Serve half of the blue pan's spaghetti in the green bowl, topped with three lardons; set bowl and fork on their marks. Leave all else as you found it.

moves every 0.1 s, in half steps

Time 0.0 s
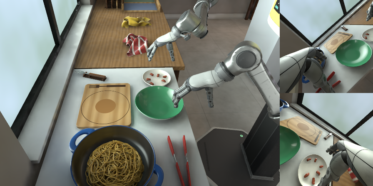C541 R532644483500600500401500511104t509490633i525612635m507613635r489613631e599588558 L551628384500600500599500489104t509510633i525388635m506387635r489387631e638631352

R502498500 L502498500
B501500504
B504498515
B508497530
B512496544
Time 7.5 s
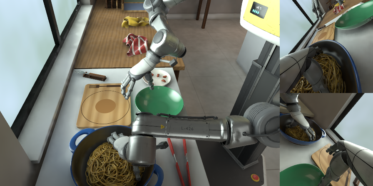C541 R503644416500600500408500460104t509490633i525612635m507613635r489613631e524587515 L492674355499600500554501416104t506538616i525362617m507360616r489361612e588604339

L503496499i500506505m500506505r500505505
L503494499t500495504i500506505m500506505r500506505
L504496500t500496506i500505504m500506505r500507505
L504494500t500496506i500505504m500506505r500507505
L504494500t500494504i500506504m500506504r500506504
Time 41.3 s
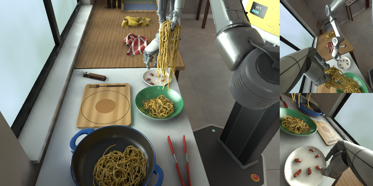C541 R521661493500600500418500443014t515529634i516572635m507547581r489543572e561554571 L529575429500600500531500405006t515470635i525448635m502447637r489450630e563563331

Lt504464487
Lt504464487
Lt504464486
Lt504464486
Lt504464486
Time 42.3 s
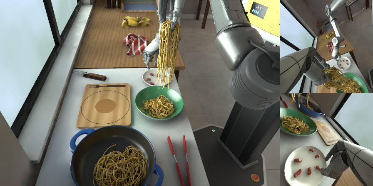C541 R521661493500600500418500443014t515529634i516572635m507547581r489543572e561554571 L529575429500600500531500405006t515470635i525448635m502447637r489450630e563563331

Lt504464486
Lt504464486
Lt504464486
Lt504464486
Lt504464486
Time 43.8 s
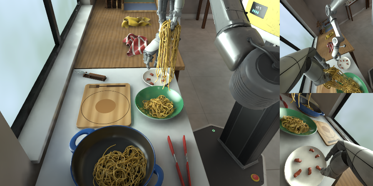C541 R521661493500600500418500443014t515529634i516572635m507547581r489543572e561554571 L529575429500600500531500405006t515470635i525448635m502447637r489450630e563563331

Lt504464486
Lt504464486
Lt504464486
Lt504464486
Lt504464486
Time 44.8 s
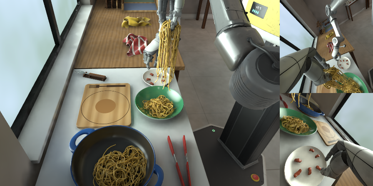C541 R521661493500600500418500443014t515529634i516572635m507547581r489543572e561554571 L529575429500600500531500405006t515470635i525448635m502447637r489450630e563563331

Lt504464486
Lt504464486
Lt504464486
Lt504464486
Lt504464486
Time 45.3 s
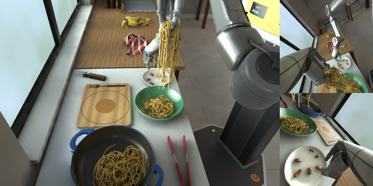C541 R521661493500600500418500443014t515529634i516572635m507547581r489543572e561554571 L529575429500600500531500405006t515470635i525448635m502447637r489450630e563563331

Lt504464486
Lt504464486
Lt504464486
Lt504464486
Lt504464486
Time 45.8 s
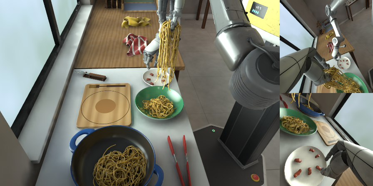C541 R521661493500600500418500443014t515529634i516572635m507547581r489543572e561554571 L529575429500600500531500405006t515470635i525448635m502447637r489450630e563563331

Lt504464486
Lt504464486
Lt504464486
Lt504464486
Lt504464486
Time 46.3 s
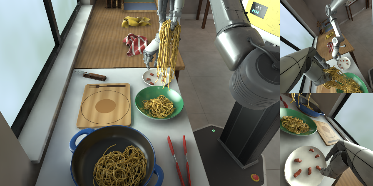C541 R521661493500600500418500443014t515529634i516572635m507547581r489543572e561554571 L529575429500600500531500405006t515470635i525448635m502447637r489450630e563563331

Lt504464486
Lt504464486
Lt504464486
Lt504464486
Lt504464486
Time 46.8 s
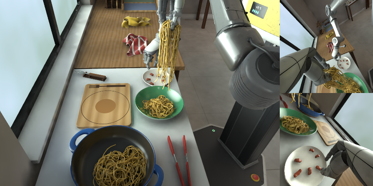C541 R521661493500600500418500443014t515529634i516572635m507547581r489543572e561554571 L529575429500600500531500405006t515470635i525448635m502447637r489450630e563563331

Lt504464486
Lt504464486
Lt504464486
Lt504464486
Lt504464486
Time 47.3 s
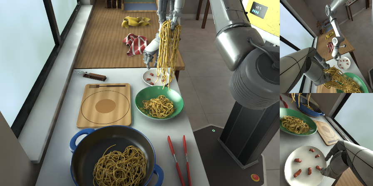C541 R521661493500600500418500443014t515529634i516572635m507547581r489543572e561554571 L529575429500600500531500405006t515470635i525448635m502447637r489450630e563563331

Lt504464486
Lt504464486
Lt504464486
Lt504464486
Lt504464486
Lt504464486
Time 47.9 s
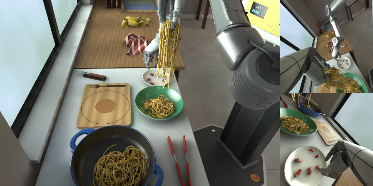C541 R521661493500600500418500443014t515529634i516572635m507547581r489543572e561554571 L529575429500600500531500405006t515470635i525448635m502447637r489450630e563563331

Lt504464486
Lt504464486
Lt504464486
Lt504464486
Lt504464486
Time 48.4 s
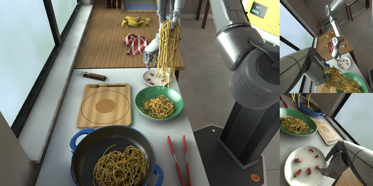C541 R521661493500600500418500443014t515529634i516572635m507547581r489543572e561554571 L529575429500600500531500405006t515470635i525448635m502447637r489450630e563563331

Lt504464486
Lt504464486
Lt504464486
Lt504464486
Lt504464486
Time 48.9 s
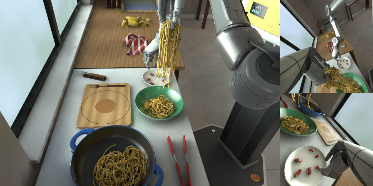C541 R521661493500600500418500443014t515529634i516572635m507547581r489543572e561554571 L529575429500600500531500405006t515470635i525448635m502447637r489450630e563563331

Lt504464486
Lt504464486
Lt504464486
Lt504464486
Lt504464486
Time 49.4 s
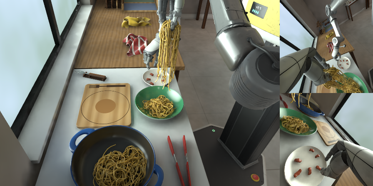C541 R521661493500600500418500443014t515529634i516572635m507547581r489543572e561554571 L529575429500600500531500405006t515470635i525448635m502447637r489450630e563563331

Lt504464486
Lt504464486
Lt504464486
L501498496t504464486
L497498490t504464486
L491498479t504464486
L483498466t504464486
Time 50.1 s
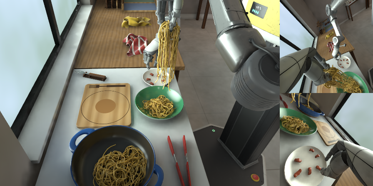C541 R521661493500600500418500443014t515529634i516572635m507547581r489543572e561554571 L527576427500600500531500405006t515470635i525448635m502447637r489450630e564562330

L476498452t504464486
L466498438t504464486
L455498423t504464486
L447498409t504464486
L438496395t504464486
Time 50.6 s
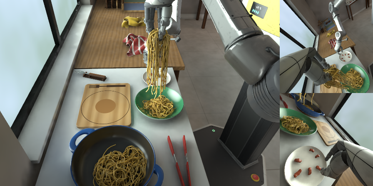C541 R521661493500600500418500443014t515529634i516572635m507547581r489543572e561554571 L516576408500600500531500405006t515470635i525448635m502447637r489450630e569561321

L430498381t504464486
L425500372t504464486
L424502370t504464486
L425504377t504464486
L431506385t504464486
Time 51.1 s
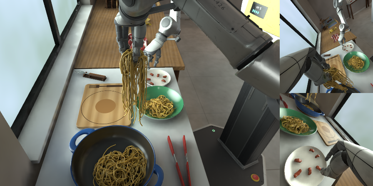C541 R521661492500600500418500443014t515529634i516572635m507547581r489543572e561554571 L496577376501600501531500405006t515470635i525448635m502447637r489450630e573556313

L440508400t504464486
L450510412t504464486
L461510429t504464486
L468508445t504464486
L477506461t504464486
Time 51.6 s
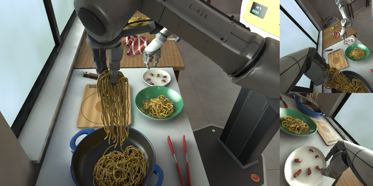C541 R521661492500600500418500443014t515529634i516572635m507547581r489543572e561554571 L483580356501600501531500405006t515470635i525448635m502447637r489450630e571552315

L487502473t504464486
L495500485t504464486
L500498494t504464486
L503506499t504464486
L503522499t504464486
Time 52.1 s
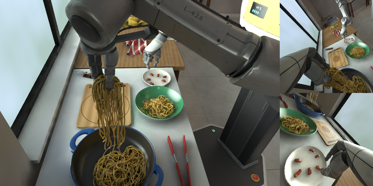C541 R521661493500600500418500443014t515529634i516572635m507547581r489543572e561554571 L482581353500600500531500405006t515470635i525448635m502447637r489450630e570551316

L503544499t504464486
L503562499t504464486
L504574500t504464486
L504578500t504464486
L504578500t504464486
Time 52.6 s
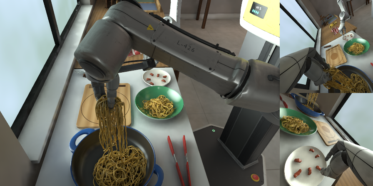C541 R521661492500600500418500443014t515529634i516572635m507547581r489543572e561554571 L482599353500600500531500405006t515470635i525448635m502447637r489450630e571560317

L504578500t504464486
L503580499t504464486
L503580499t504464486
L503578499t504464486
L504578500t504464486
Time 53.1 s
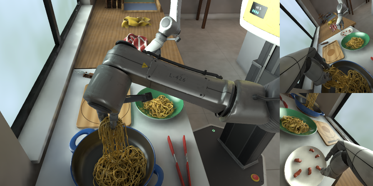C541 R521661493500600500418500443014t515529634i516572635m507547581r489543572e561554571 L481621353500600500531500405006t515470635i525448635m502447637r489450630e573570321

L504578500t504464486
L504580500t504464486
L503578499t504464486
L502578501t504464486
L503576499t504464486
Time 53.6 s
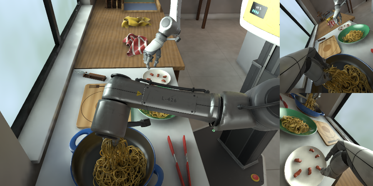C541 R521661493500600500418500443014t515529634i516572635m507547581r489543572e561554571 L482642353501600500531500405006t515470635i525448635m502447637r489450630e572578328

L504572500t504464486
L504562500t504464486
L503548499t504464486
L503538499t504464486
L504534501t504464486
